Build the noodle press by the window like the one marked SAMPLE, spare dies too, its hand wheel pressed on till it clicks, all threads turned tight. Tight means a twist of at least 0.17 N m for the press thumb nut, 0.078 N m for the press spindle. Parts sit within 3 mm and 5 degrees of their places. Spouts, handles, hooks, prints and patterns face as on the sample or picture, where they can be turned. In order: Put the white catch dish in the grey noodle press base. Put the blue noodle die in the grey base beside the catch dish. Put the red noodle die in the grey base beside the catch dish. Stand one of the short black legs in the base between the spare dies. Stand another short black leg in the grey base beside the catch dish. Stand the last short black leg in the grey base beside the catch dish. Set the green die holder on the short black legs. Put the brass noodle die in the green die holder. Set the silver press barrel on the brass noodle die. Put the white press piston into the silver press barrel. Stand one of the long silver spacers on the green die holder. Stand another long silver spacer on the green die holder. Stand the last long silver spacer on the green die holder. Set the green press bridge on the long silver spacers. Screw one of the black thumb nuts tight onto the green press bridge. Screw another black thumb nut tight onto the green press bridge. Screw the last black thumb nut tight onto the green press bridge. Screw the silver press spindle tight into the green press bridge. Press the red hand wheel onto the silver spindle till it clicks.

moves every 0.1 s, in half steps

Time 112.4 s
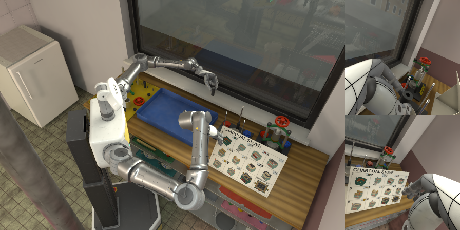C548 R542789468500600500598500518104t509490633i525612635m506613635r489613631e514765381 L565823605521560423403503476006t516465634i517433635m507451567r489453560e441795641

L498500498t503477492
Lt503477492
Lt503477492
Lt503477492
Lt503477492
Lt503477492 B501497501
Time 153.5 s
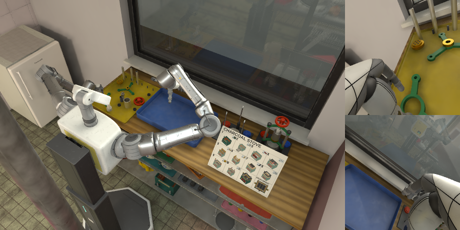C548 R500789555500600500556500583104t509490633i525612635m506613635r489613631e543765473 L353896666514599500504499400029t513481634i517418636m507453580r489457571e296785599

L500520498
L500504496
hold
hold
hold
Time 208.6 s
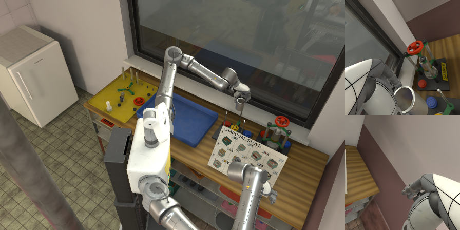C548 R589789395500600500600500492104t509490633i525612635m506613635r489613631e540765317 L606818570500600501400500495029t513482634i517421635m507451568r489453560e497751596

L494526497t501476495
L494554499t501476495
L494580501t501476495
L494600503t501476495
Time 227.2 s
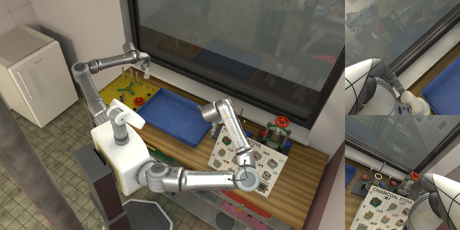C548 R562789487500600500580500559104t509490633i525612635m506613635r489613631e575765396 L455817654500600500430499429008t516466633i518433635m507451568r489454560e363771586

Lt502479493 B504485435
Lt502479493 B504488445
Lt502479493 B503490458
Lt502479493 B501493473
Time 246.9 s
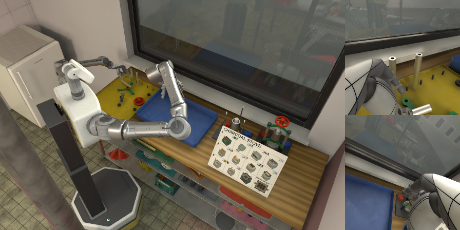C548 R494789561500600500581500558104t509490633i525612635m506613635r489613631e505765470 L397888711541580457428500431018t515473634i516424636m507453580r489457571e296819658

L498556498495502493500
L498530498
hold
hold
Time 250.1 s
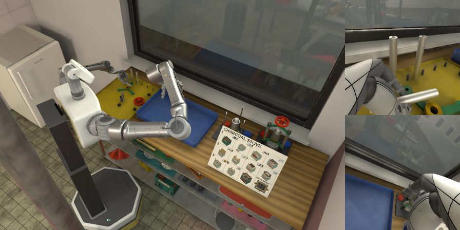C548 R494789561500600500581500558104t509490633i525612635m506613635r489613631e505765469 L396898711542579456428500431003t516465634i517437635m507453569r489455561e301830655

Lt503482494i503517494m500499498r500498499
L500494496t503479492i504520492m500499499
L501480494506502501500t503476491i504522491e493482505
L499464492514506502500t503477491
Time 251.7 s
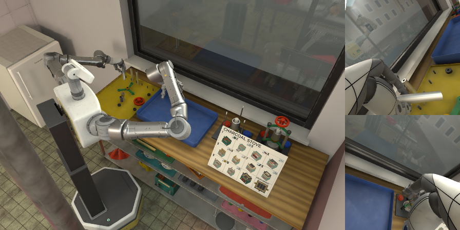C548 R494789561500600500581500558104t509490633i525612635m506613635r489613631e505765470 L396862704527596510407529477002t516463634i522438636m507452568r489453560e283801655

L498452484534518504500t507478491
L498454484534518506500t507478491
L498454484534518506500t507478491
L498452484534518504500t508478491
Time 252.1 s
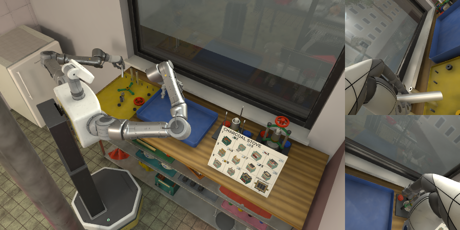C548 R494789561500600500581500558104t509490633i525612635m506613635r489613631e505765470 L395853703526592530404528497002t516463633i522438636m507452568r489453560e280796653

L498452484532518503500t508478492
L498452484532518503500t508478492
L498452484534520504500t509478491i499523489
L498452484534520504500t509478491
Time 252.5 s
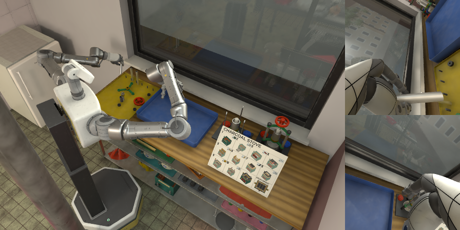C548 R494789561500600500581500558104t509490633i525612635m506613635r489613631e505765470 L395844701529584546404525514002t516463633i523438636m507452568r489453560e276792651

L496450483534518506500t510477491i499523489
L496448483534518504500t510477491i497523489
L496446483534518504500t511478491i500522490
L496442483534518504500t511478491i504520492
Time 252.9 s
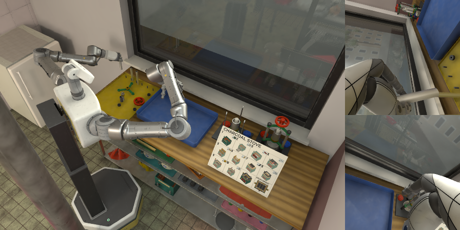C548 R494789561500600500581500558104t509490633i525612635m506613635r489613631e505765470 L395831698535570563407515534002t516463633i517438635m507452568r489453560e273787648

L496440483532516505500t511478491
L496440485530516505500t510478492
L497450488524512503500t510479492i502523490
L499462490516508502500t511479492
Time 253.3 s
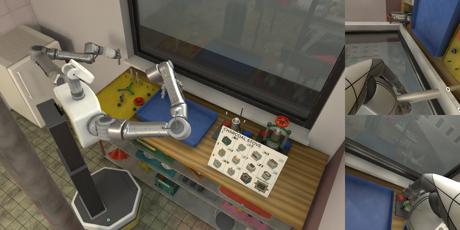C548 R494789561500600500581500558104t509490633i525612635m506613635r489613631e505765470 L394820696540558571411505546002t517462633i520437636m507452568r489453560e270780645

L499478492508504501500t511479492
Lt511479492
Lt511479492
Lt511479492
Lt511479492 B500499499
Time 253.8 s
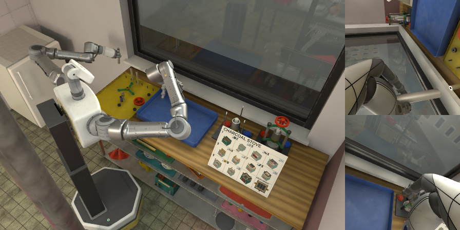C548 R494789561500600500581500558104t509490633i525612635m506613635r489613631e505765470 L394818696540556572412503547002t517462633i519437636m507452568r489453560e270779645

Lt511479492 B504492492
Lt511479492 B510479478
Lt511479492 B517465463
Lt511479492 B521454453
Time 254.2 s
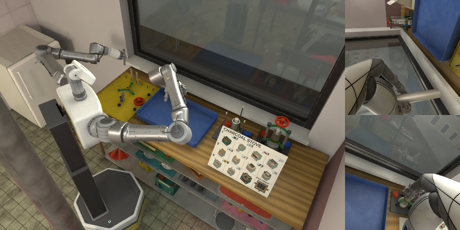C548 R502788550501600499585500553104t509490633i525612635m506613635r489613631e509765456 L410819690545557569415504552002t517462633i519437636m507452568r489453560e285779646

Lt511479492 B523449448
Lt511479492 B522450449
Lt511479492 B519458456
Lt511479492 B514470467
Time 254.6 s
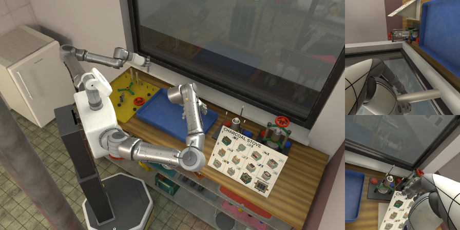C548 R527790514499600500592501540104t509490633i525612635m506613635r489613631e518765424 L456818667554557563423502564002t517462633i519437636m507452568r489453560e323779643

L485500508t511479492 B507485482
Lt511479492 B505492490
Lt511479492 B511486483
Lt511479492 B521474468
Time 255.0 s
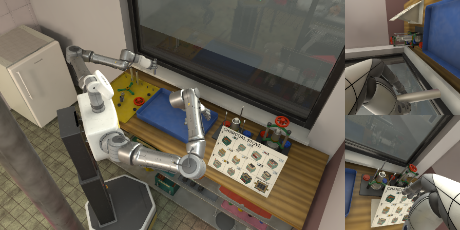C548 R529788506500600499593500536104t509490633i525612635m507613635r489613631e520765413 L467819661557556559426504567002t517462633i519437636m507452568r489453560e336779642

Lt511479492 B529463455
Lt511479492 B534456449
Lt511479492 B534455448
Lt511479492 B530461453
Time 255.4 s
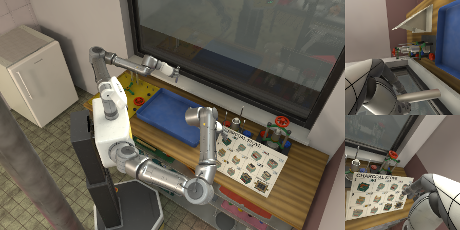C548 R551790471499600500598501522104t509490633i525612635m506613635r489613631e524766383 L511818634565557551437503577002t517462633i519437636m507452568r489453560e375779637

Lt511479492 B523470463
Lt511479492 B513483479
Lt511479492 B507492489
Lt511479492 B511492486
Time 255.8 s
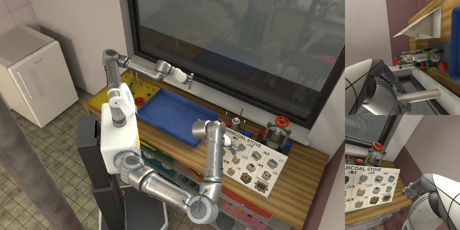C548 R556789454500600500599500515104t509490633i525612635m506613635r489613631e525765369 L529818620568556546442503582002t517462633i519437636m507452568r489453560e394779631

Lt511479492 B522483473
Lt511479492 B534473459
Lt511479492 B541466450
Lt511479492 B544464447
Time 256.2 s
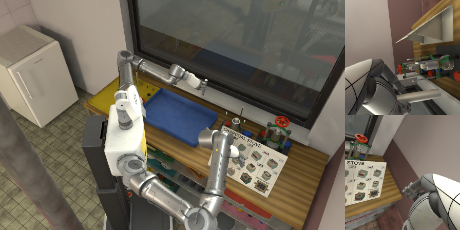C548 R566789432500600499600500504104t509490633i525612635m506613635r489613631e525766349 L557818600573557538452504588002t517462633i519437636m507452568r489453560e426779625

Lt511479492 B540466451
L485496506500500498500t511479492 B532473460
Lt511479492 B521483474
Lt511479492 B508494489
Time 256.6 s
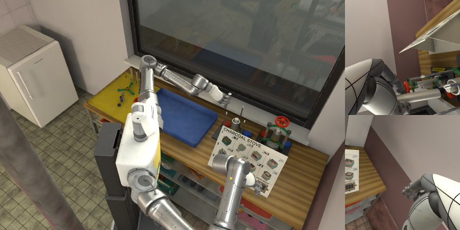C548 R575789404499600501600501492104t509490633i525612635m506613635r489613631e525765328 L586818571577556530462503593002t517462633i519437636m507452568r489453560e456779613

Lt511479492
Lt511479492
Lt511479492
L505498494t511479492
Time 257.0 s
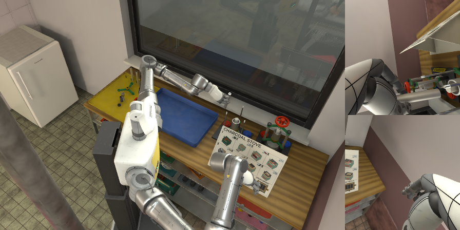C548 R574788406500600500600500492104t509490633i525612635m506613635r489613631e525765327 L585818573578556529463504593002t517462633i519437636m507452568r489453560e458779613

Lt511479492
Lt511479492
Lt511479492
Lt511479492
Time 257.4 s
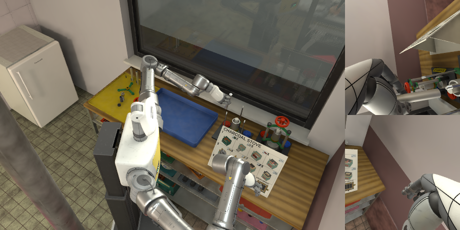C548 R575789404500600500600500492104t509490633i525612635m506613635r489613631e525765327 L586818572577556529463503593002t517462633i519437636m507452568r489453560e458779613

Lt511479492
Lt511479492
L500502496t511479492
L503512494t511479492
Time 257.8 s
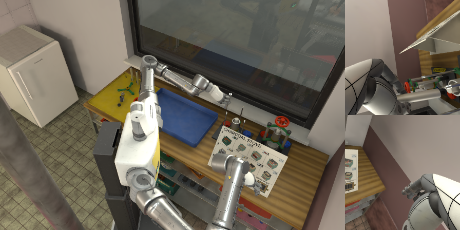C548 R575789405500600500600500492104t509490633i525612635m506613635r489613631e525765327 L586819572577556529463503593002t517462633i519437636m507452568r489453560e458779613

L503518494t511479492
L500520496t511479492
L498514498t511479492
Lt511479492
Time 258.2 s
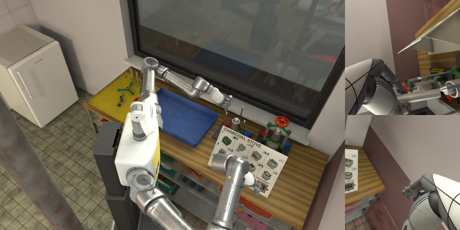C548 R575789405500600500600500492104t509490633i525612635m506613635r489613631e525765327 L587823571577556529463503593002t517462633i519437636m507452568r489453560e459783614

Lt511479492
Lt511479492
Lt511479492
L498498500498500498500t511479492
L498500500493500493500t511479492
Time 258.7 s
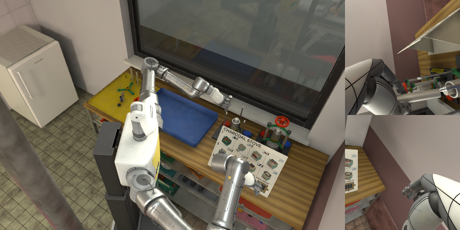C548 R575789405500600500600500492104t509490633i525612635m506613635r489613631e525765327 L587823571578556529463504593002t517462633i519437636m507452568r489453560e459784614

L496502500489500489500t511479492
L496502498489500489500t511479492
L496500498493500491500t511479492
Lt511479492
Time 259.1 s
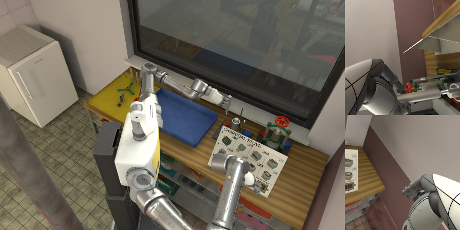C548 R575789405500600500600500492104t509490633i525612635m506613635r489613631e525765327 L587824571582552525463513592002t517462633i519437636m507452568r489453560e456794613

L498498498t511479492
Lt511479492
Lt511479493
Lt511479493
